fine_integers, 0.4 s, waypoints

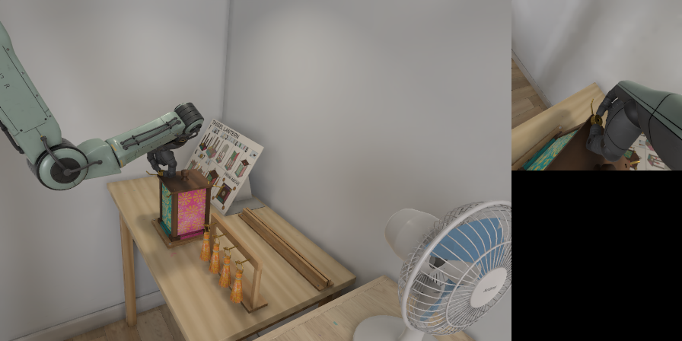R 461 315 192, 10 11 -99, -49 87 5, 8, tips 22 37 128, 24 75 131, 8 52 82, -14 50 72. Base. Camera 340 -715 660, 37 84 -39, 93 -36 10
46082,31508,19232,-7616,29143,1229,798,2242,3662,12839,2369,7490,13052,780,5250,8152,-1368,4965,7191,0,0,0

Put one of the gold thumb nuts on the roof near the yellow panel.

46044,31499,19169,-7624,29145,1220,1044,2249,3437,12849,2359,7610,13054,782,5282,8098,-1368,4964,7160,-2,0,-1
